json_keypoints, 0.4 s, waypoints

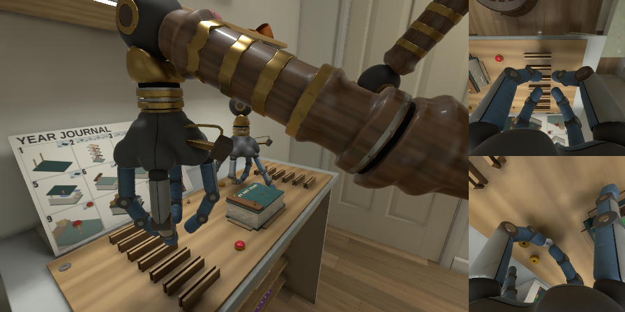R 686 -96 835, 0 0 -100, -16 99 0, 15, tips 0 -16 163, 125 0 174, 1 18 162, -124 0 173. L 511 330 961, 0 0 -100, -71 71 0, 34, tips 0 27 179, 26 0 179, 0 -26 179, -26 0 179. Base. Camera 249 504 1168, 59 -75 -30, -79 -61 -1
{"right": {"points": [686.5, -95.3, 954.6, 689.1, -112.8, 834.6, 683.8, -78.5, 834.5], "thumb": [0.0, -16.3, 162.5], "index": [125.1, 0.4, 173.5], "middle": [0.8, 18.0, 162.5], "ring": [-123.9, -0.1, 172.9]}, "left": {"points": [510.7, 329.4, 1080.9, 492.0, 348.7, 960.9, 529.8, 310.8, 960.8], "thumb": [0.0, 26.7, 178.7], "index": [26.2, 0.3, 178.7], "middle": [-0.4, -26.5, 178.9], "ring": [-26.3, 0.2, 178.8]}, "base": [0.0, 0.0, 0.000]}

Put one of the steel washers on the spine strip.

{"right": {"points": [681.6, -85.8, 1022.8, 683.1, -96.0, 902.8, 680.1, -76.2, 902.7], "thumb": [0.0, -13.7, 160.7], "index": [132.1, -0.5, 169.0], "middle": [0.3, 13.8, 159.6], "ring": [-121.7, -0.1, 174.2]}, "left": {"points": [510.7, 329.5, 1080.7, 492.0, 348.9, 960.7, 529.9, 310.9, 960.7], "thumb": [0.0, 26.5, 178.9], "index": [25.9, 0.1, 179.0], "middle": [-0.6, -26.3, 178.7], "ring": [-26.9, 0.1, 179.3]}, "base": [0.1, 0.1, 0.000]}
